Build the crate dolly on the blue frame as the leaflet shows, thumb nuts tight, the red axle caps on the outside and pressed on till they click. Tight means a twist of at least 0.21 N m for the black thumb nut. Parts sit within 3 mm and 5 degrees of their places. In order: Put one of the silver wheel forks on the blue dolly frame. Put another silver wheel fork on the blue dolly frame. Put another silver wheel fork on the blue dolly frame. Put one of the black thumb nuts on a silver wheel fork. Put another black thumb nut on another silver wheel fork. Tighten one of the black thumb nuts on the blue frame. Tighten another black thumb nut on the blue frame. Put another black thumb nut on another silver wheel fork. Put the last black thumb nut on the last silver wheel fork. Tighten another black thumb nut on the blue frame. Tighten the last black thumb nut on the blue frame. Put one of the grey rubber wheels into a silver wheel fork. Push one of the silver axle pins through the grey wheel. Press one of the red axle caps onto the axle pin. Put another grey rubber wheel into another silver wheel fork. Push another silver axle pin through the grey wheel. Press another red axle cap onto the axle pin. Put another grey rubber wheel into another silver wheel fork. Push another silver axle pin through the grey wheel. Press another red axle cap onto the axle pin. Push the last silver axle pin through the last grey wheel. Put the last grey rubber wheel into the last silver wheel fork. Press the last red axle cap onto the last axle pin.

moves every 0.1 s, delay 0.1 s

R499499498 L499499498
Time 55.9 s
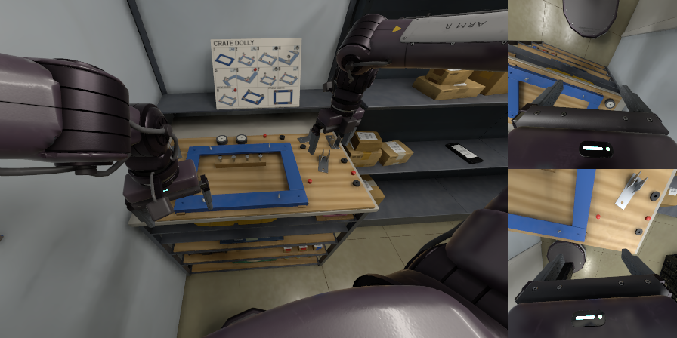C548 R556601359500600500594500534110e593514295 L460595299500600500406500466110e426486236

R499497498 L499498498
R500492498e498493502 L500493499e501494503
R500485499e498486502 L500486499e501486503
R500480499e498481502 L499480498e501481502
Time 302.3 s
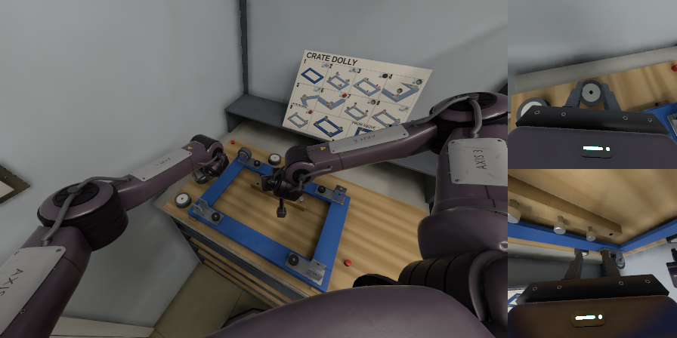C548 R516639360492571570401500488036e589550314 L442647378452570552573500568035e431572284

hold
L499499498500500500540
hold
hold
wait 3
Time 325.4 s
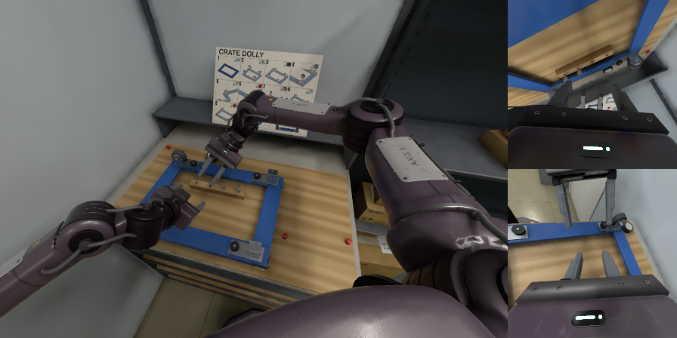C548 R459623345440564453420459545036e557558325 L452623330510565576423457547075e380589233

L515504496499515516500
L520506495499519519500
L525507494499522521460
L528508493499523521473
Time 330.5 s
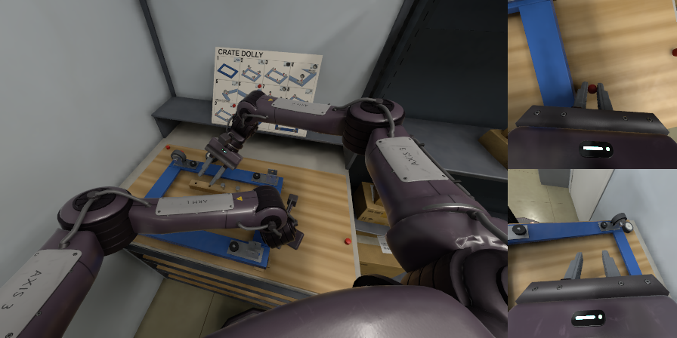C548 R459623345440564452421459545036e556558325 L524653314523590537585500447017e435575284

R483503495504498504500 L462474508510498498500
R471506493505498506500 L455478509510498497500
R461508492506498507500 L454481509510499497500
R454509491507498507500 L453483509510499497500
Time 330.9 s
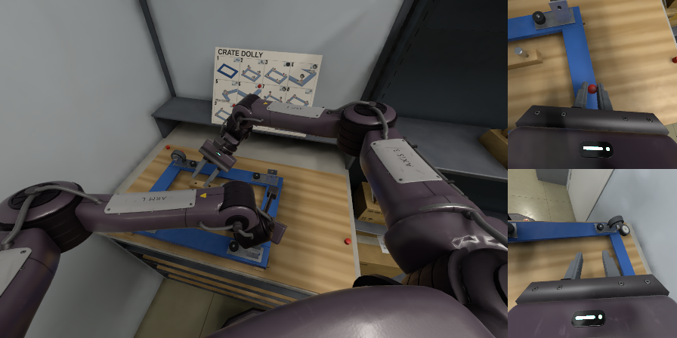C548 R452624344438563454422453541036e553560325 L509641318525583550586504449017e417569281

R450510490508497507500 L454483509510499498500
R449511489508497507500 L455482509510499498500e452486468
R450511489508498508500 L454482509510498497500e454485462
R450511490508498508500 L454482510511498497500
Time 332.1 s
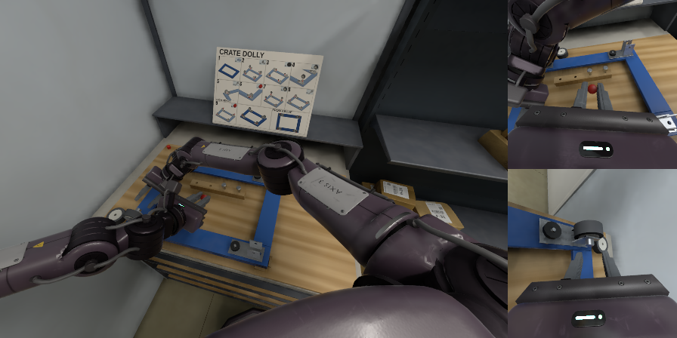C548 R404643336426557464435426517036e515575314 L462623329529554579589514457017e375560240

hold
R502499498
hold
L502500500
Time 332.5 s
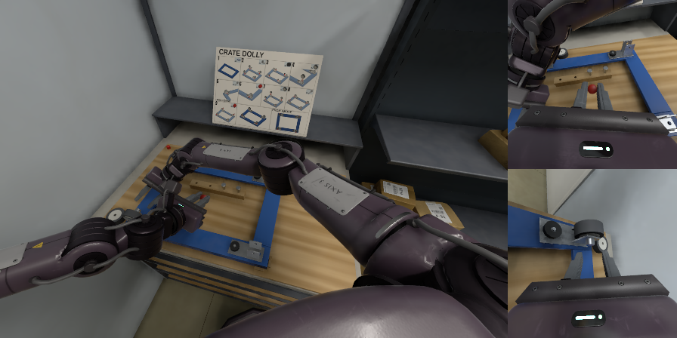C548 R404643336426557464435426517036e515575314 L461623329529554579589514457017e375560240

L503500500
hold
L502499499
hold
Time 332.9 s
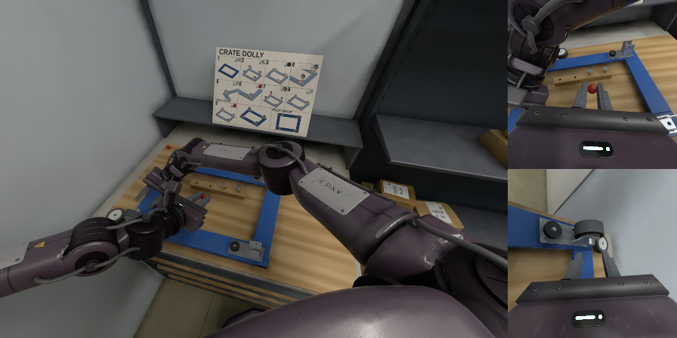C548 R404643336426557465435426517036e515575314 L462623329529554579589514457017e375561240

hold
R499502495
R496504491
R495504490
R497502492
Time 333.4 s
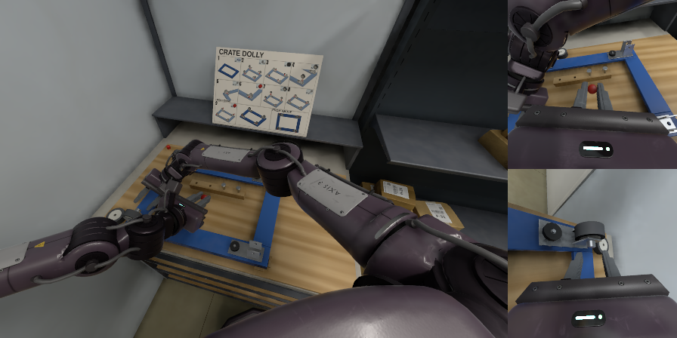C548 R402644334426557464435426517036e514576313 L462623329529554579589514457017e375561240

R499501492
R500499492
hold
hold
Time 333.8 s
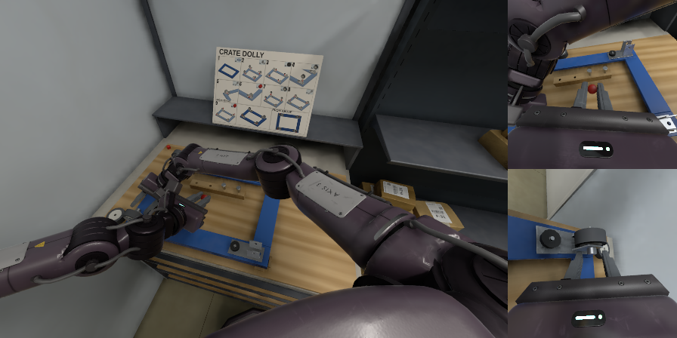C548 R401645331426557465435426517036e513577313 L462623329529554579589514457017e375561241

R502499498
R502499498
R502499498500499500464
hold
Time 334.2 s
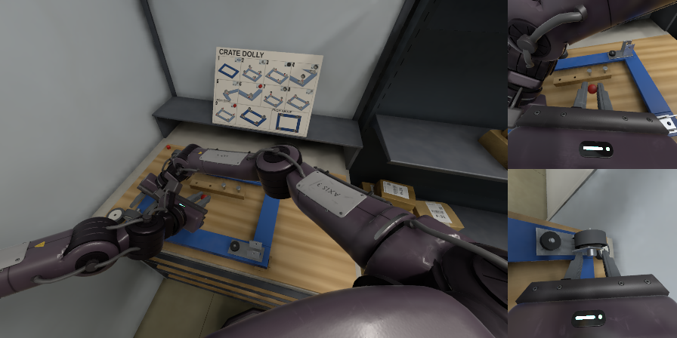C548 R401645331426557465435426517036e514577313 L462623329529554579589514457017e375561241

R502498499
hold
hold
hold
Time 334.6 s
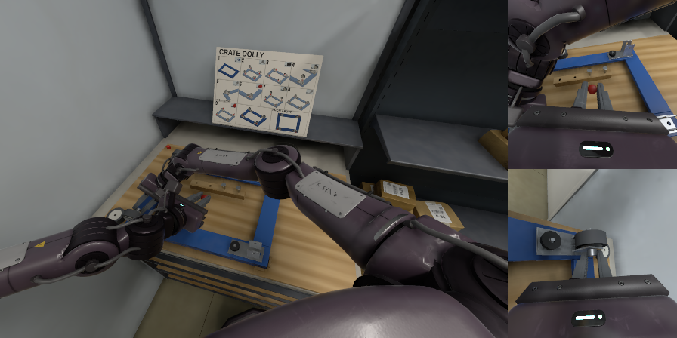C548 R401645331426557464435426517017e513577312 L462623329529554579589514457017e375561240

hold
R502499497
R502499496
hold
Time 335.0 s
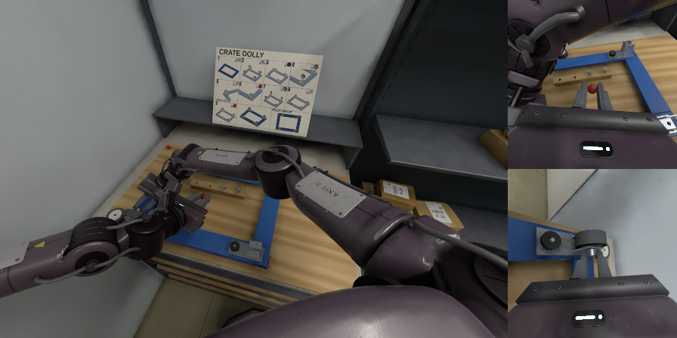C548 R401645331426557464435426516016e513577313 L462623329529554579589514457017e375561240

R502499496500500500500
hold
hold
hold
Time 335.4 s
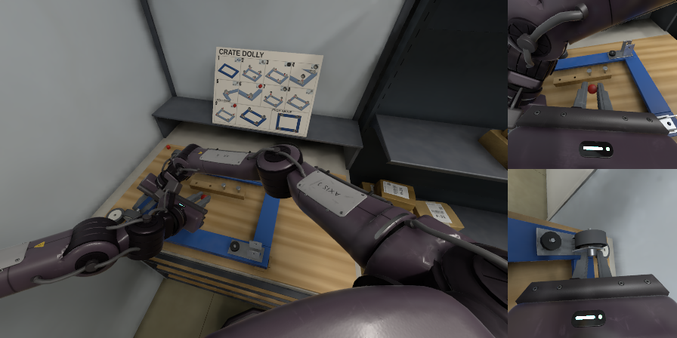C548 R401645330426557465435426517016e514577313 L462623329529554579589514457017e375561240

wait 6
L500499499499497495500
L498500498497493489500
L493500497495488484500
L489500496494485480500
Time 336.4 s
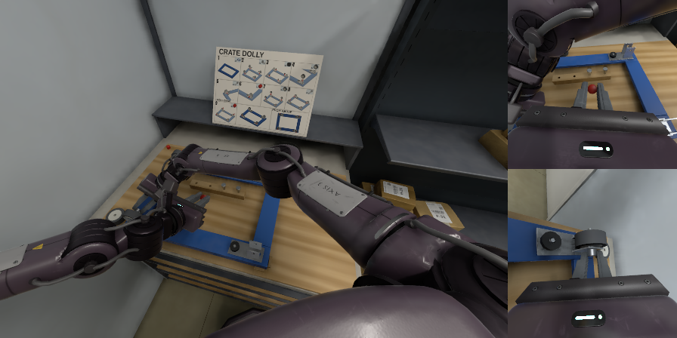C548 R401645330426557465435426517016e514577313 L461623329529554579592506462017e375562239

L484501494493484476500
L481501494493483474500
L479501493493482474500
L479501493493482474500
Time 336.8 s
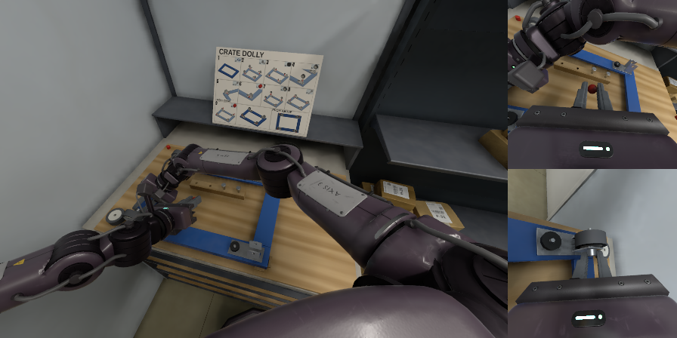C548 R401645330426557465435426517016e514577313 L454624327529552581594469487017e372564229

L478502493492483474500e496497478
L477502493492483474500
L476502493493483474500
L476502493493483473500
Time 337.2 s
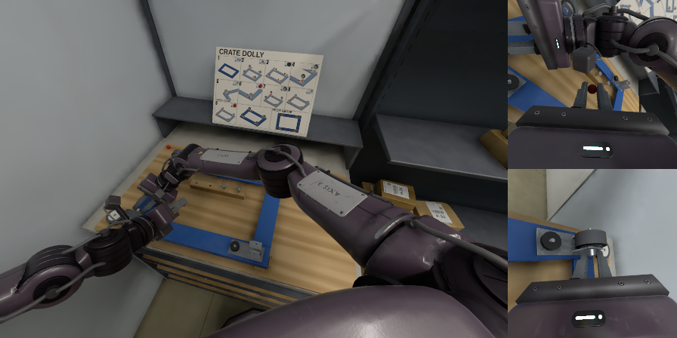C548 R401645331426557465435426517016e514577313 L444624324527550582574435516017e370564218

L476502493493483473500
L476502493493484473500
L476501493493484473500
L476501493493483473500
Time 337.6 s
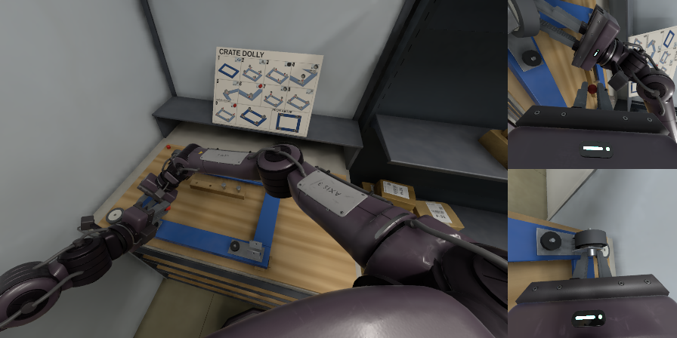C548 R401645331426557465435426517016e514577313 L432626322527548583534414539017e370563207

L476502493493483473500
L476502492493484473500
L476501493493484473500
L477501493493484472500
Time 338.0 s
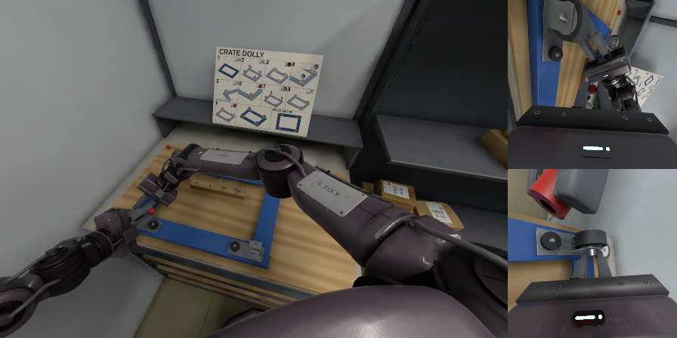C548 R401645331426557465435426517016e514577313 L421627319525547585486415551017e371561199

L477502493494485472500
L477502493494485472500
L478503493493485472500
L478504493493484472500
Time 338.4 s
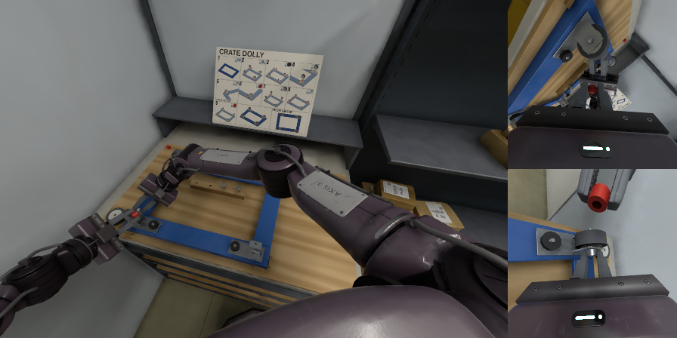C548 R401645331426557465435426517016e514577313 L410628316525545586441436550017e372560193

L479506494494484472500
L482508494494485472500
L485511495494486473500
L489515496495488476500
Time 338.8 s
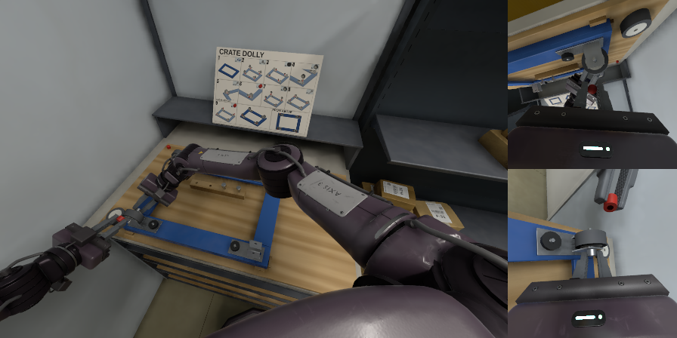C548 R401645331426557465435426517016e514577313 L401631314523543587411474537017e373559190

L495519498497492485500
L500519499499496493500
L501511499
hold
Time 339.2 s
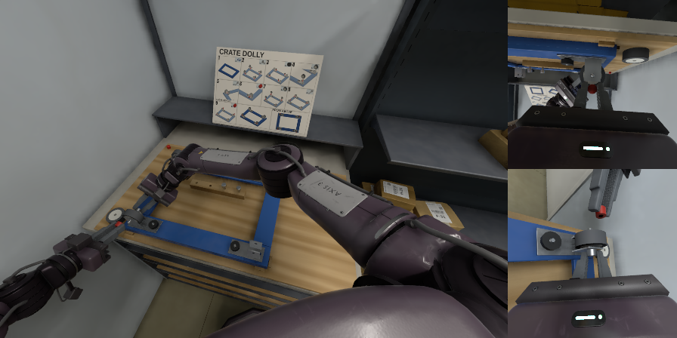C548 R401645331426557465435426517016e515577313 L397639313523542588403499525017e373561194

L502500498500500500500
hold
hold
hold
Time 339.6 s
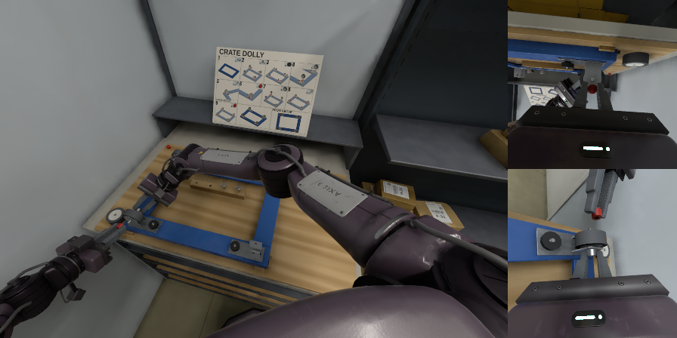C548 R401645331426557465435426517016e514577313 L397640313523542588403500525017e372561194

hold
L501498500
L501497500
hold
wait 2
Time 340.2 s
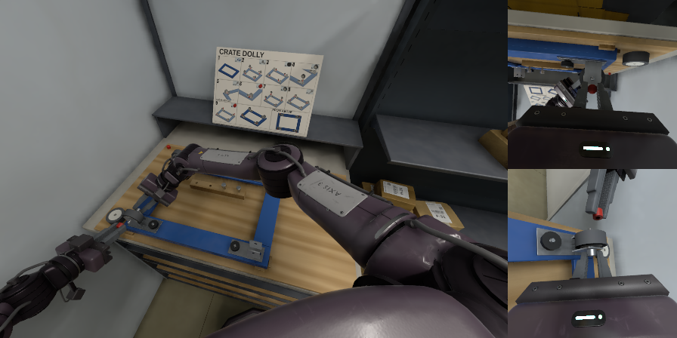C548 R401645331426557465435426517016e514577313 L397640313523542588403500525017e372561194

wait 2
L501506500
L502512502
L502511503
L502507502
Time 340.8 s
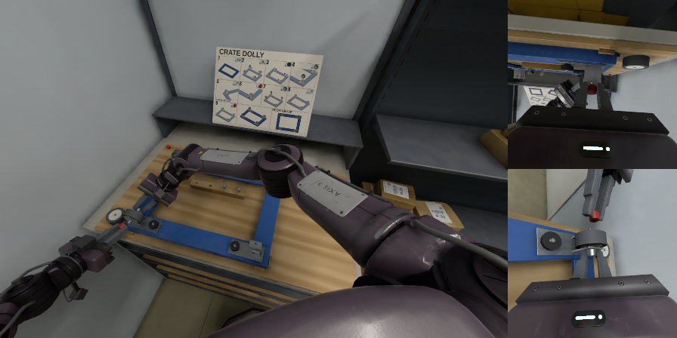C548 R401645331426557465435426517016e514577313 L398642314523542588403500525017e372563196

L502503501499500500500
L501501501
L501499501
Le499500505
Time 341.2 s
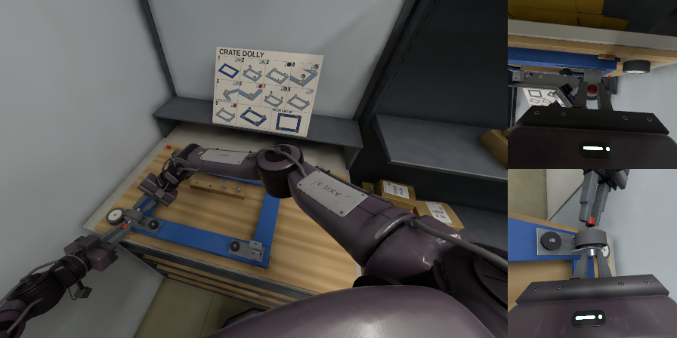C548 R401645331426557465435426517016e514577313 L398645315523543588403500525017e372564198

hold
hold
hold
L502499500
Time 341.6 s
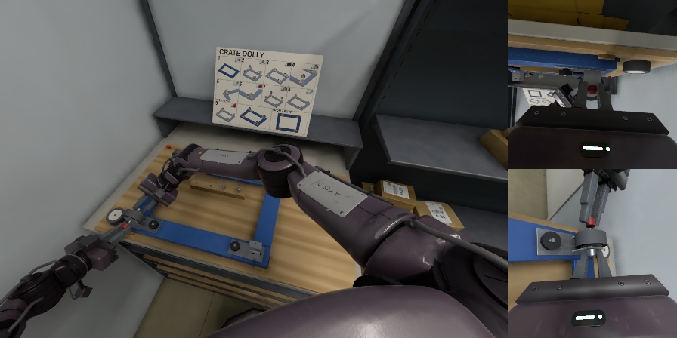C548 R401645331426557465435426517016e514577313 L398645315523543588403500525017e372564199

hold
L502498501
L502498502
L502499502
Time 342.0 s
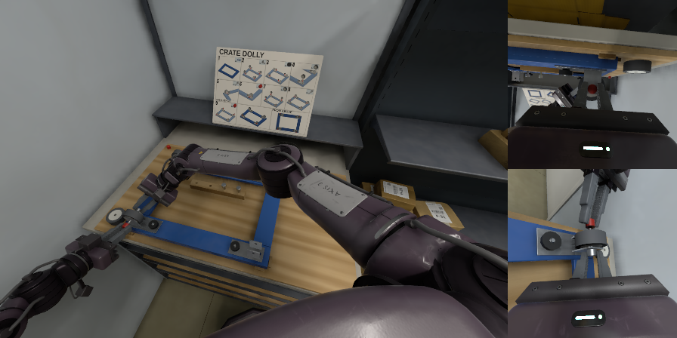C548 R401645331426557465435426517016e514577313 L398645316523543588403500525017e372564199

L502499502
L502499502
L502498503
L502499502
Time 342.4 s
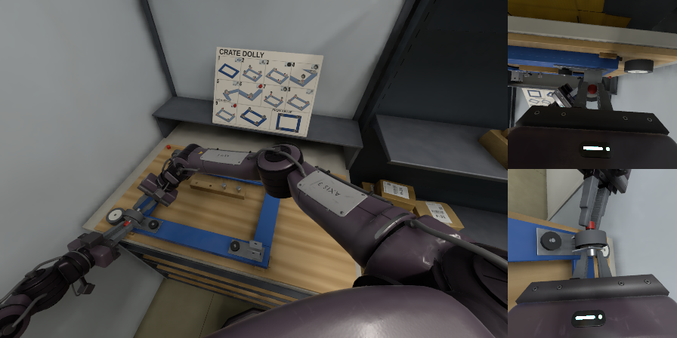C548 R401645331426557465435426517016e514577313 L398645317523543588403500525017e371564200

hold
hold
hold
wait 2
L502499501
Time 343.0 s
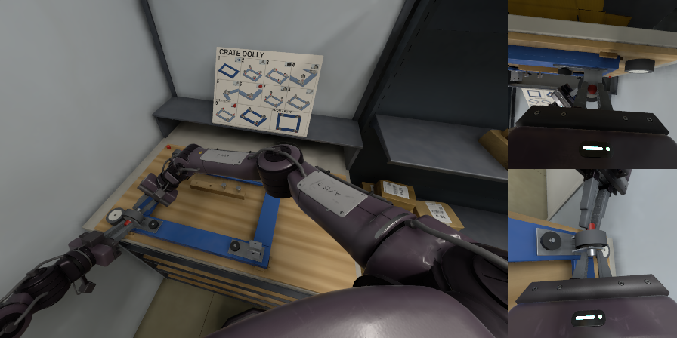C548 R401645331426557465435426517016e514577313 L399645318523543588403500525017e371565201

L502499502
R501499495 L502499503
R501499494 L502498504
R500499492 L502498506
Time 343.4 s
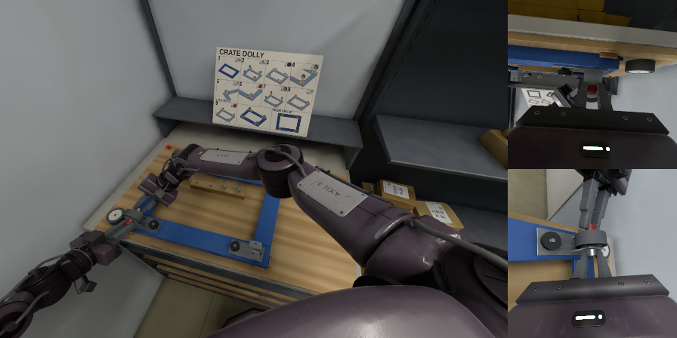C548 R401645331426557465435426517016e515577313 L399645318523543587403500525017e371565201

R499499490 L503498507
R499499488 L503498508
R499499486 L504498509
R498499486
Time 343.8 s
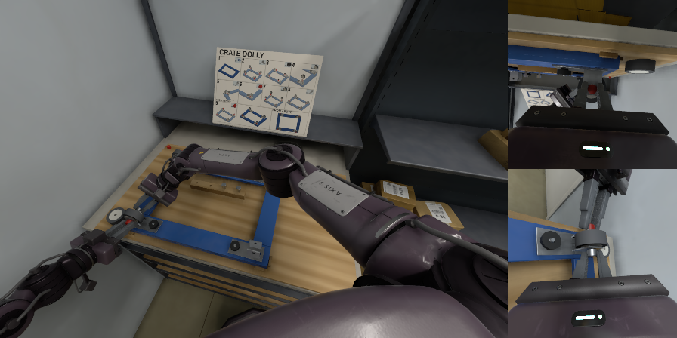C548 R401645331425558467435426517016e515577314 L399645319523543587403500525017e371565202

hold
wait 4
R499499488 L503498506
R499499491 L503498503
R500499493 L502498501
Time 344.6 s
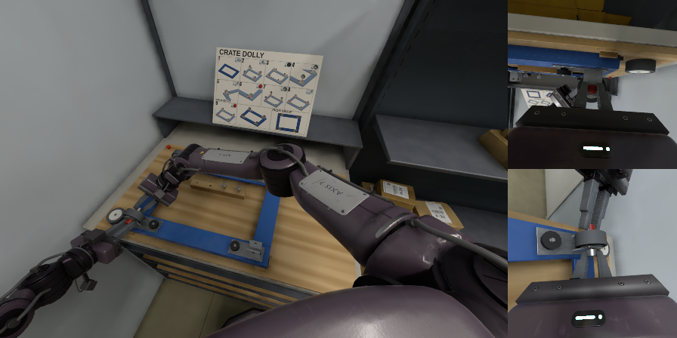C548 R401645332425558467435426517016e516577314 L399645319523543587403500525017e371565202

R501499496 L501498499
R502499499 L501498497501500500500
R503499502 L501498496
R503499503
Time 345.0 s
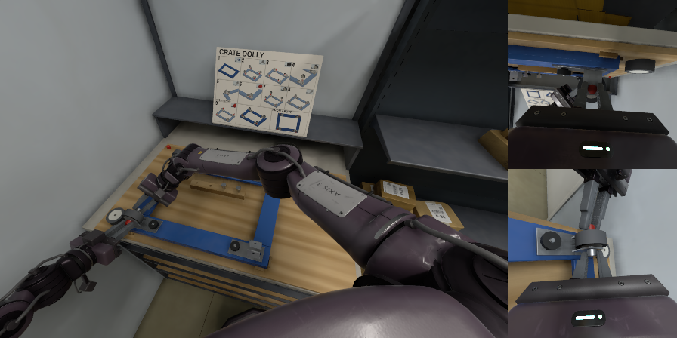C548 R401645331426557464435426517016e514577313 L399645318522543588403500525017e371565201

hold
hold
hold
R503499502 L501499497500500500519
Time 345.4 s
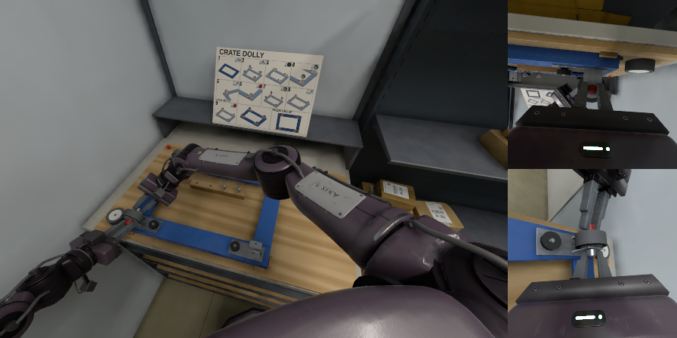C548 R401645331426557463435426517016e513577312 L399645318522543588403500524017e371565201

R503499500 L501499499
R502499499
R502499498
R502499497
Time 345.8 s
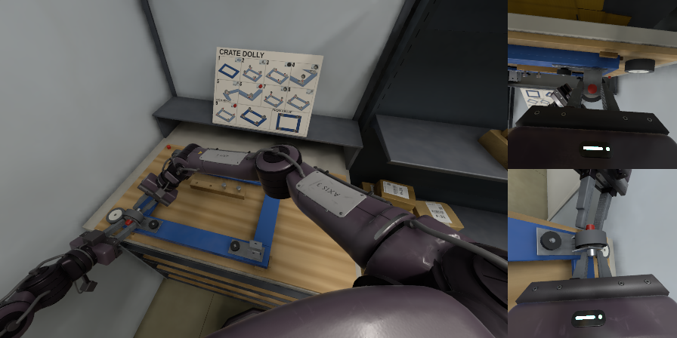C548 R401645331426557464435426517016e514577313 L399645318522543588403500524036e371565201

hold
hold
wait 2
R502499498500500500519 L502498499500500500540
hold
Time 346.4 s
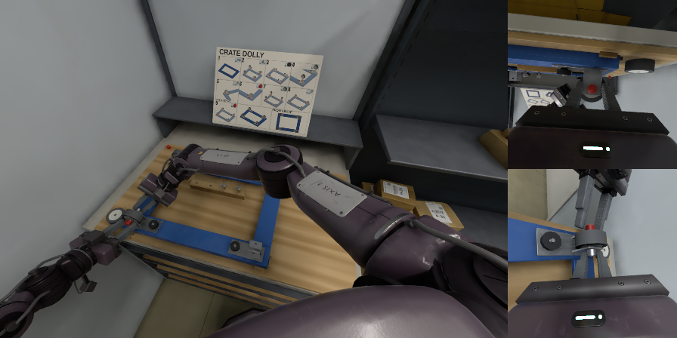C548 R401645331426557464435426517016e514577313 L399645318522543588403500524036e371565201

L501499499
R502499498
hold
hold
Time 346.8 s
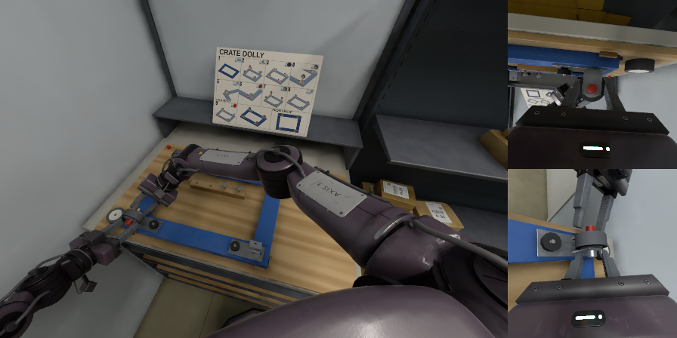C548 R401645330426557464435426517035e514577313 L399645318522543588403500524052e371565201

hold
hold
R505497502 L500498495
R510494507 L498496488
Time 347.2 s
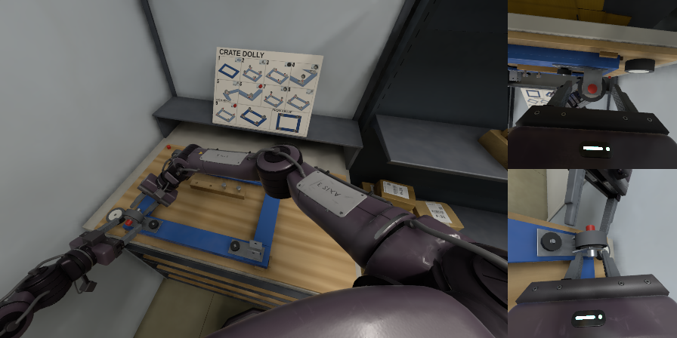C548 R401645331426557464435426517035e514577313 L399645318522543588403500524076e371565201

R513487510501500499500 L498488483500501501500
R513479509503501497500 L498478484500501502500
R518478509506503493500 L497473491497502505500
R528484511511506487500 L497476499493504511500
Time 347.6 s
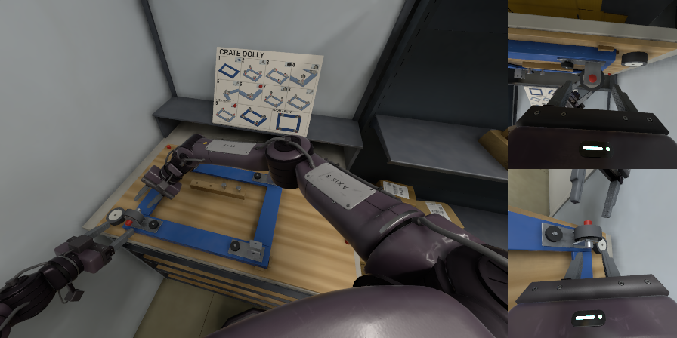C548 R406639335428561467433428515035e519573317 L397639312522544587403498525076e373561194

R539491515514508483500 L495481506491507516500
R549496519516509480500e522467511 L493488509489508518500
R553499521516509479500e516466507 L490494510488509518500
R554500520516509480500 L489497510487511518500
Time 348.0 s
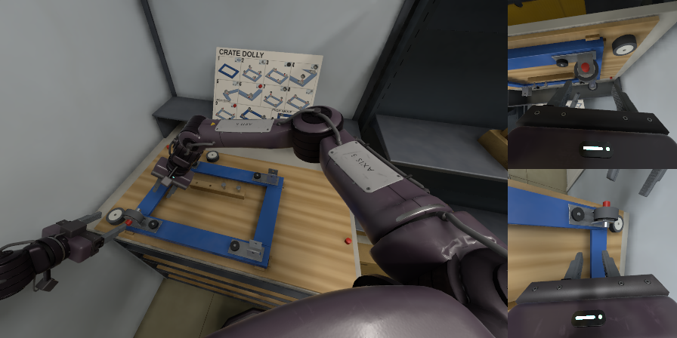C548 R424636343444583491417445511035e530561323 L394632315518561577409480537076e373558191

R553500520516509480500 L488498510486512518500
R554500521516509479500 L488499512486513519500e493500540
R555500521517510479500 L487500513484516519500e494495548
R556501521517510479500 L486500514482518518500e498494556
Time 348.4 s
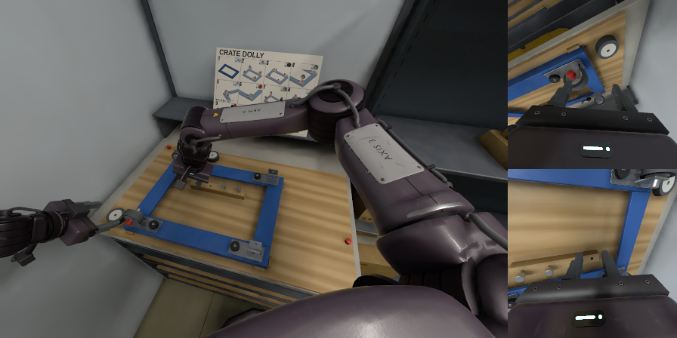C548 R447636352472594519406470513035e536549324 L388632320512579560427467559076e370559203

R552502519517510479500 L485500514482518518500
R544503517516509480500 L486500514481519516500
R532506511513507484500 L486501513481520514500
R518510506508505490500 L488503511482520512500
